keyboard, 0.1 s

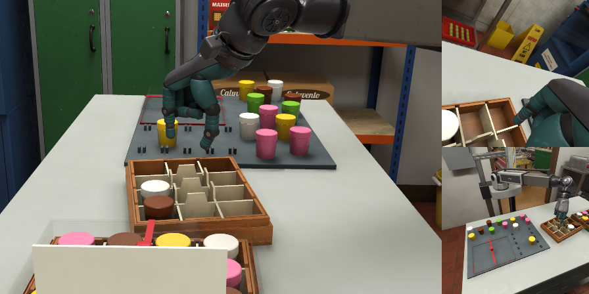R -41 251 770, -1 100 0, -78 0 62, 29, tips 15 14 122, 15 81 123, 7 35 83, -9 31 77, -18 32 68. Base. Camera 1240, 1 33 94, 100 -3 0

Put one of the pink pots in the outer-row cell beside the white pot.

> d16 r1 w23 e3
